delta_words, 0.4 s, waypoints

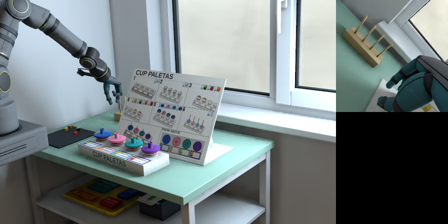R -238 490 1810, 0 100 -1, 68 0 74, 9, tips 13 24 104, 13 55 106, 5 36 62. Base. Camera 640, -2 29 96, 100 6 0

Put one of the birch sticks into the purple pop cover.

R right 78 down 1 away 145 tipaway 0 open 1t500499501i500500500m500500500 B500500500
